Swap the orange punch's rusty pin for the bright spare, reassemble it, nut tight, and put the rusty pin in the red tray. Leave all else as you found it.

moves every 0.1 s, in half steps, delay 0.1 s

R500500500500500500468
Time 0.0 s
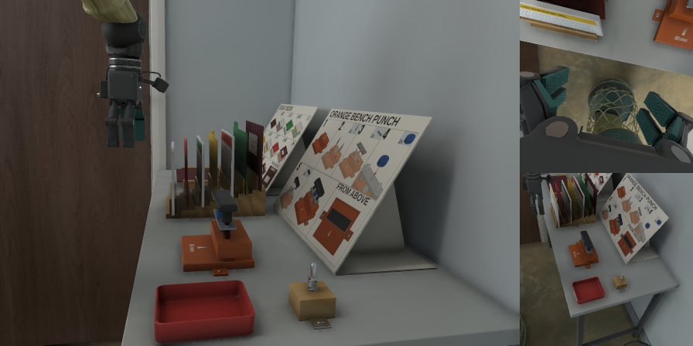C510 R430524461500600500512499401112e399402365

R510500495500508500500
R527500484500520500500
R547500471500536500500
R569500459500552500500
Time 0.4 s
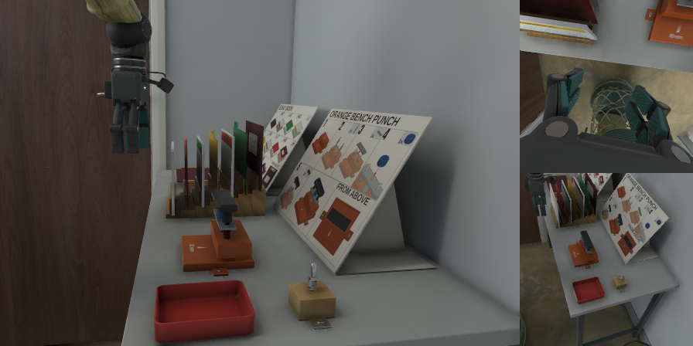C510 R434524459500600500501500400080e398402365

R582500453500562500500e495496497
R586500451500566500500e497498501
R585500450500566500500e496498507
R585500450498566499500e496500509
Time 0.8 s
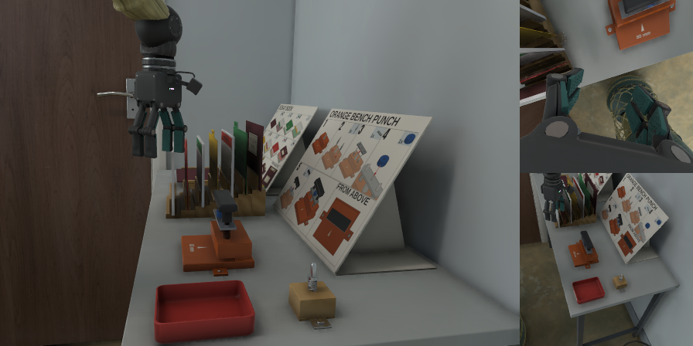C510 R452524448499600500455500411080e397401364

R585500450498566499500
R586500451498566499500
R585500452499564497500
R582500453499562497500e511510516
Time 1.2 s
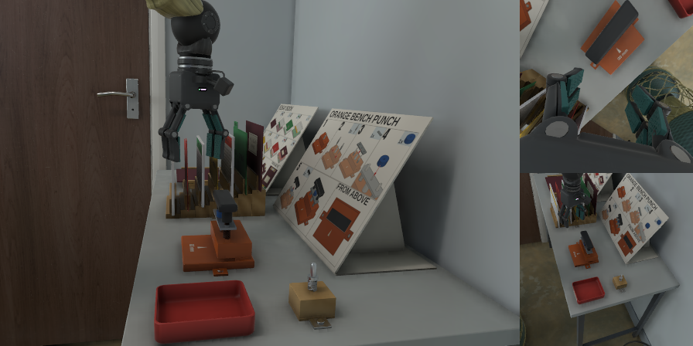C510 R470524437499600500417499444080e398402367

R569500459500554500500e513512513
R554502468500540500500e510510514
R531500482499524497500e504504512
R510498495
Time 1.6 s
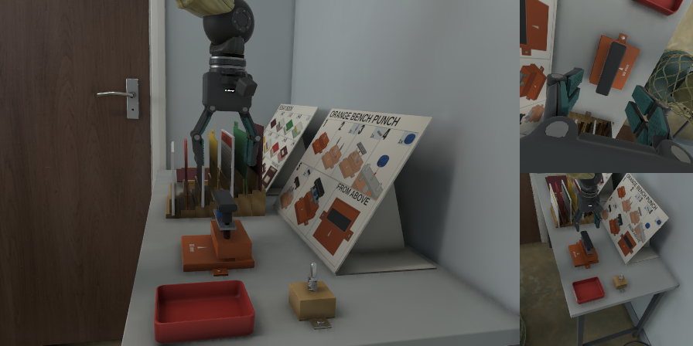C510 R484524429499600500403499478080e401405369

hold
hold
R498504499500500500473
R497520491
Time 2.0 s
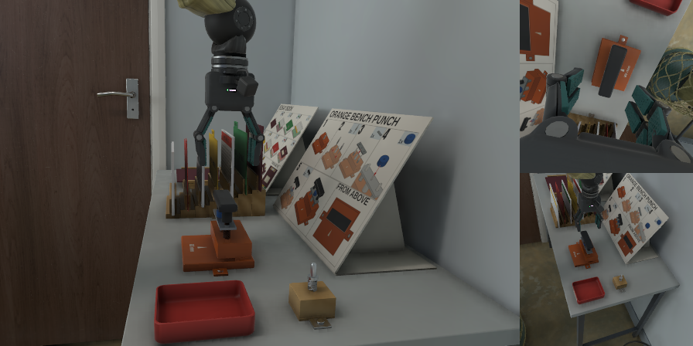C510 R485524428500600500402500479080e400405370

R497540482500498500500
R497556482
R497562486
R497558493e522518510
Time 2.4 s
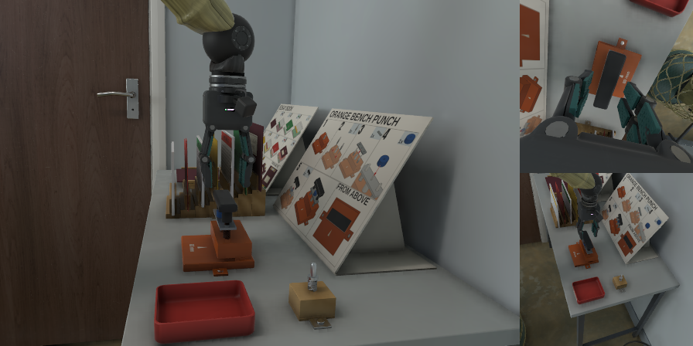C510 R484536425500600500402500479053e404407371

R498546499e521516508
R498528499e513510506
R500508500498500499500e503502502
Re499500502
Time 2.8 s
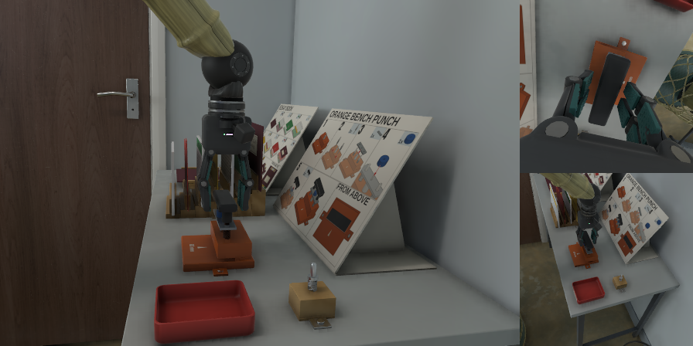C510 R484543424500600500402500479053e407409372

R500498500500500500472
hold
hold
hold
